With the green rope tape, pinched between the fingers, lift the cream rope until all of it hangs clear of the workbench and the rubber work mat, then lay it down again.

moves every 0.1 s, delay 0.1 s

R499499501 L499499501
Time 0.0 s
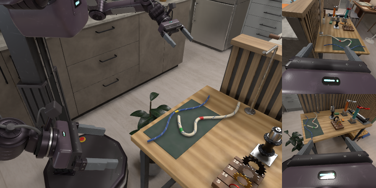C537 R483605331584546529539488409110e425498316 L551602480557544430423498436110e440583546

L498501495501501500500
L497503486502502500500
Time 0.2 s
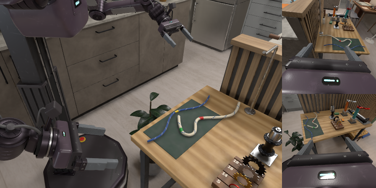C537 R483605331584546529539488409110e425498316 L551602479556544430423498436110e440583546

L495507473503503501500
L494511462505505503500
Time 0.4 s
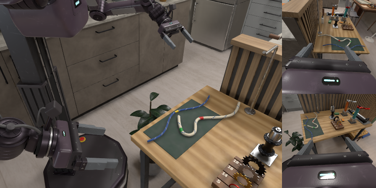C537 R483604331584546529539488409110e425498316 L550604471553547430421499439110e442584544

L493514454507507503500e524508483
L492516451509509503460e528508479
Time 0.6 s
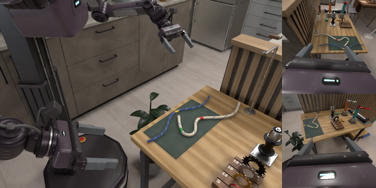C537 R483605331584546529539488409110e425498316 L548608460548553430417500444110e447586541

L492518450510510504460e532506476
L492519451510510504460e535503473
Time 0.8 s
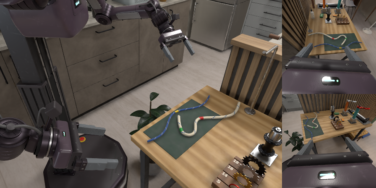C537 R483605331584546529539488409110e425498316 L547611452543558431414502449110e454587536

L492520451511511505500e535502470
L492521452511511505500e536499466
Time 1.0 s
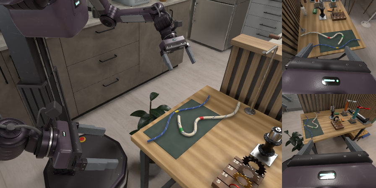C537 R483605331584546529539488409110e425498316 L546616440535565432410502456110e462588529

L492523452511511504500e534497463
L492524453511510504500e531495461
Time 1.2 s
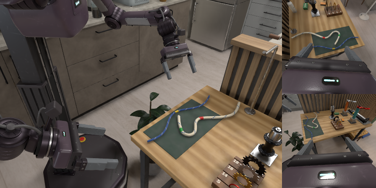C537 R483605331584546529539488409110e425498316 L544621429526572436407503465105e469587521

L493525455510510504460e529493459
L494527456509509504460e526491457
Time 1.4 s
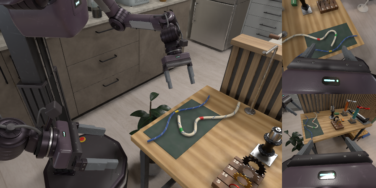C537 R483605331584546529539488409110e425498316 L543627419519578440404502472076e476586512

L494529459508508503468e521490457
L495531462507507503500
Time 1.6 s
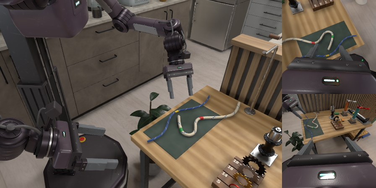C537 R483605331584546529539488409110e425498316 L542634409513582444402501479066e480583503

L497529470505505502500
L498525481
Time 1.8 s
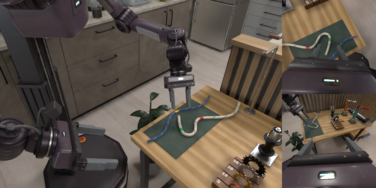C537 R483605331584546529539488409110e425498316 L542642400509585448401500483044e484581494

L499516491
L499505498
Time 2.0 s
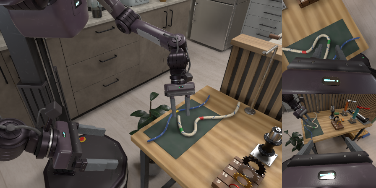C537 R483605331584546529539488409110e425498316 L541645399509585448401500483044e484580492

hold
L499499502500500500500
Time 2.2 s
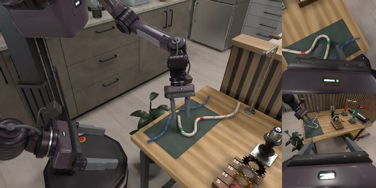C537 R483604331584546529539488409110e426498316 L541645399509584447401500483044e484580492

hold
hold
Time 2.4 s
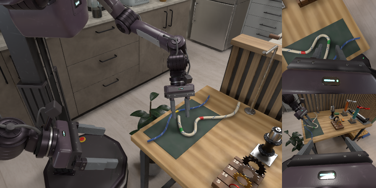C537 R483605331584546529539488409110e425498316 L542645399509585448401500483044e484580492

hold
hold
L498498501
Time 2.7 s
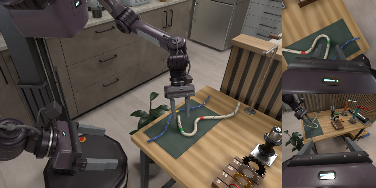C537 R483605331584546529539488409110e425498316 L542645399509585447401500483044e484580492

hold
hold
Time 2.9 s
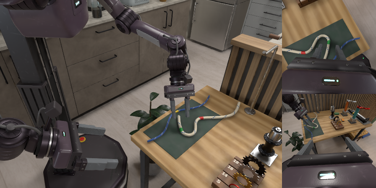C537 R483605331584546529539488409110e425498316 L541645399509585447401500483044e484580492

L499500501
L500507497500503500500e509490493
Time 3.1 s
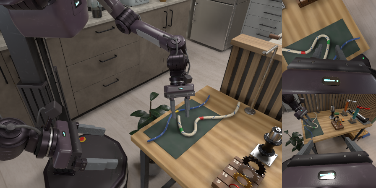C537 R483605331584546529539488409110e425498316 L541646399509585447401500484044e484580492

L501514491500506500500e515482484
L502518488500507500500e514480475
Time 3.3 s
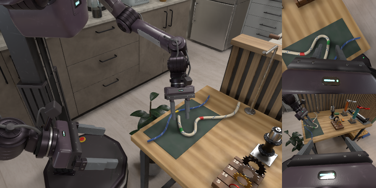C537 R483605331584546529539488409110e425498316 L542650396506585447401500489044e487577489

L501520488500506500500e510481470
L501516491e506484473
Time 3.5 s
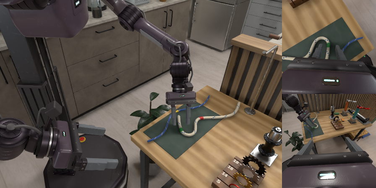C537 R483605331584546529539488409110e425498316 L542653394504585447400500493044e489573483

L500510495500501499460
L499505498500500499460
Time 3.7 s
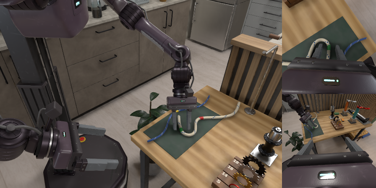C537 R483605331584546529539488409110e425498316 L543656392504585447400500493044e490570479

L498502501500500500460
hold
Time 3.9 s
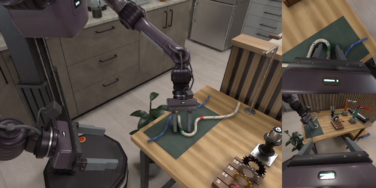C537 R483605331584546529539488409110e426498316 L543657392504585447400500493038e490570478

L499499502500500500462
hold
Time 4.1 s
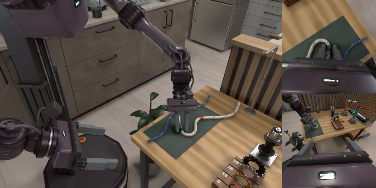C537 R483605331584546529539488409110e426498316 L543657392503585447400500493012e490570477

hold
hold
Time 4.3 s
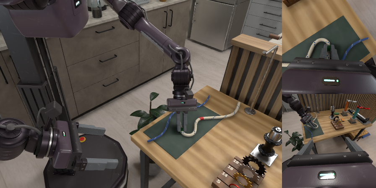C537 R483605331584546529539488409110e426498316 L543657392504585447400500493011e490570477

hold
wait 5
L497498502
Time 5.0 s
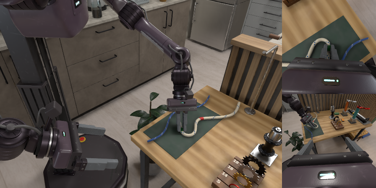C537 R483605331584546529539488409110e425498316 L543657392504585447400500493011e490570477

hold
hold
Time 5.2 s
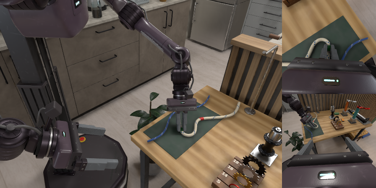C537 R483605331584546529539488409110e425498316 L542657392504585447400500493011e489571478

hold
L500489501e506494504
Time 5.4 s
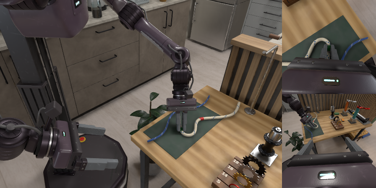C537 R483605331584546529539488409110e425498316 L542656392503585447400500493011e489571478

L502478503e510493512
L506467507500499500500e509493518
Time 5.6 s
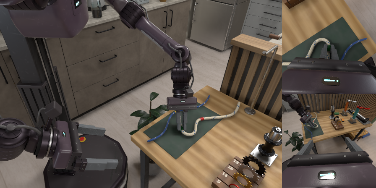C537 R483605331584546529539488409110e425498316 L543652392504585447400500493011e492569482

L509459511499497500500
L515454514499495500500
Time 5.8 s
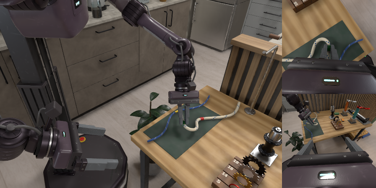C537 R483605331584546529539488409110e425498316 L546641395506584447401501490011e494569487

L518454516499494500500
L520455517499493500500
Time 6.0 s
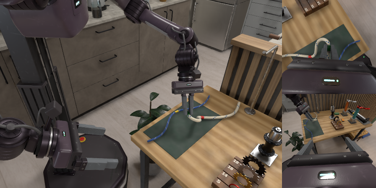C537 R483605331584546529539488409110e425498316 L550633398508584446401500486011e496567492

L522456519500493500500
L523456519500493500500
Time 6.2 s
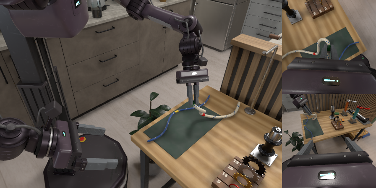C537 R483605331584546529539488409110e425498316 L555624402511584447402500481011e498564495

L523456519499492500500
L522456520499492500500
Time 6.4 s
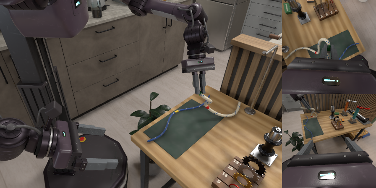C537 R483605331584546529539488409110e425498316 L560614406514584447403500475011e500560498

L522456520499492500500e508483504
L523456520499491500500
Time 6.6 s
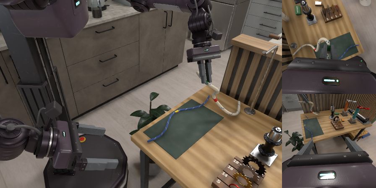C537 R483604331584546529539488409110e425498316 L567602411518583448406500467011e502556500

L522456519500491499500
L521455518500492499500
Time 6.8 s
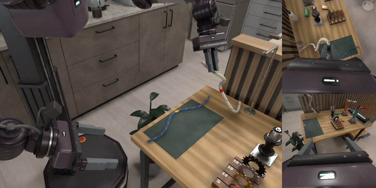C537 R483605331584546529539488409110e425498316 L572592415522583449408501461011e504552501

L521455518499492500500
L520454518499492500500
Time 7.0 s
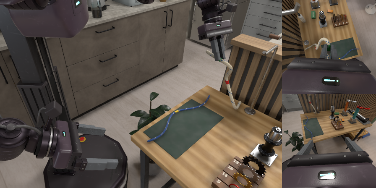C537 R483605331584546529539488409110e425498316 L576585418525583449410500456011e506546501

L518453516499493499500
L516452515500493499500e507462500
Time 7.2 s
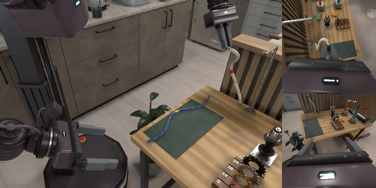C537 R483605331584546529539488409110e425498316 L581572422528582451413500450011e507540502

L513451513500493500500e506454500
Re499500500 L510451511500495500500e503451499
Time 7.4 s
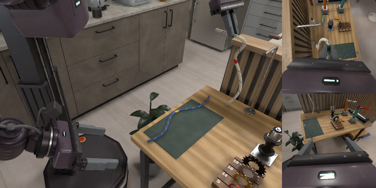C537 R483605331584546529539488409110e425498316 L584561425531582452416500446011e509530502

L507455508500496500500e499456495
L504464506e497467493
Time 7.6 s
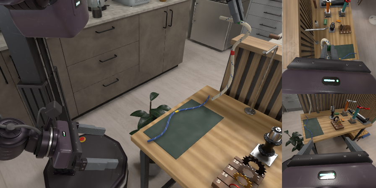C537 R483605331584546529539488409110e425498316 L585554426532582453417500444011e509520502

L501474503e497476492
L500486502e498487494
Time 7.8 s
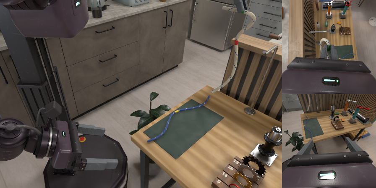C537 R483605331584546529539488409110e425498316 L586548427532582453417500444011e508515501

Le499495496
hold
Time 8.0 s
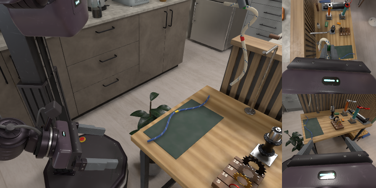C537 R483605331584546529539488409110e425498316 L586547426532582453417500444011e508513500

hold
hold
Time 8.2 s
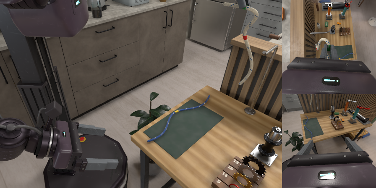C537 R483605331584546529539488409110e425498316 L586547427532582453417500444011e508513500

hold
hold
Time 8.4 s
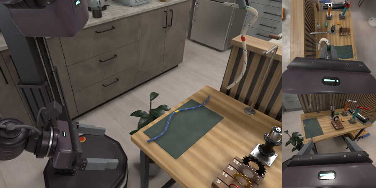C537 R483605331584546529539488409110e425498316 L586547427532582453417500444011e508513500

hold
hold
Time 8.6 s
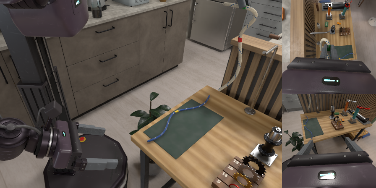C537 R483605331584546529539488409110e425498316 L586547427532582453417500444011e508513500

hold
hold
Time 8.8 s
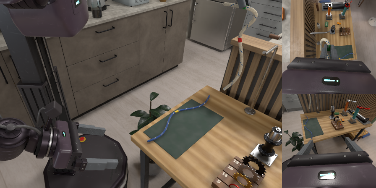C537 R483605331584546529539488409110e425498316 L586547427532582453417500444011e508514500

hold
hold
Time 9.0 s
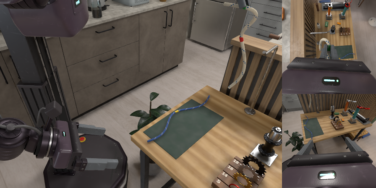C537 R483605331584546529539488409110e425498316 L586547427532582453417500444011e508514500

hold
hold
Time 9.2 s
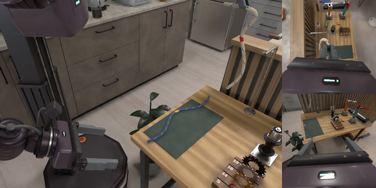C537 R483605331584546529539488409110e425498316 L586547427532582453417500444011e508514500

hold
hold
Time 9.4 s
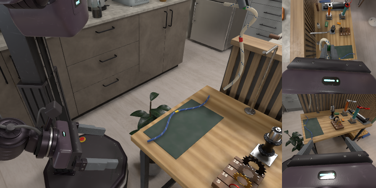C537 R483605331584546529539488409110e425498316 L586547427532582453417500444011e508514500

hold
hold
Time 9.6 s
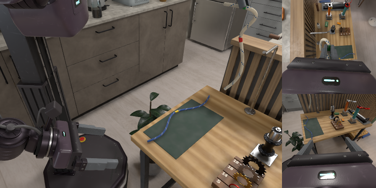C537 R483605331584546529539488409110e425498316 L586547427532582453417500444011e508514500

hold
hold
